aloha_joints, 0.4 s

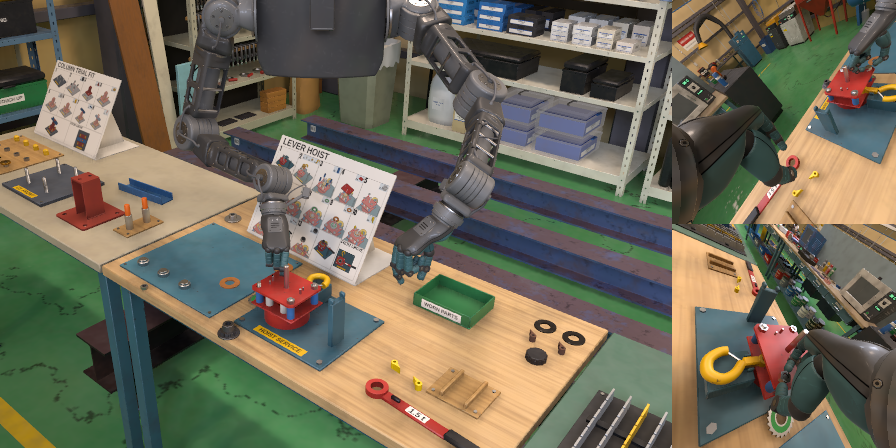R joints -2 19 -36 106 -9 -63 42, 437 -103 88, 0 1 -100, 100 4 0, 10, tips 18 29 107, 18 64 108, 6 43 64, -10 42 57. L joints 63 25 -68 48 98 -60 -63, 667 166 214, -1 0 -100, -32 95 1, 17, tips 15 -25 125, 15 -70 125, 6 -43 74, -10 -40 66. Torso joints 605. Base. Camera 1833 -68 947, -88 6 -46, 6 100 2
[1.092, 0.441, -1.189, 0.841, 1.714, -1.047, -1.092, 0.17, 0.015, -0.025, 0.125, 0.015, -0.070, 0.125, 0.006, -0.043, 0.074, -0.010, -0.040, 0.066, -0.033, 0.337, -0.634, 1.842, -0.162, -1.097, 0.733, 0.10, 0.018, 0.029, 0.107, 0.018, 0.064, 0.108, 0.006, 0.043, 0.064, -0.010, 0.042, 0.057, 0.605, 0.000, 0.000, 0.000]

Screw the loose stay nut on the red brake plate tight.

[1.093, 0.441, -1.189, 0.840, 1.714, -1.047, -1.092, 0.17, 0.015, -0.025, 0.125, 0.015, -0.069, 0.125, 0.006, -0.044, 0.074, -0.010, -0.040, 0.066, 0.282, 0.668, -0.895, 1.757, 0.708, -0.777, -0.112, 0.12, 0.018, 0.028, 0.106, 0.017, 0.067, 0.108, 0.006, 0.043, 0.064, -0.010, 0.042, 0.057, 0.605, 0.000, 0.000, 0.000]
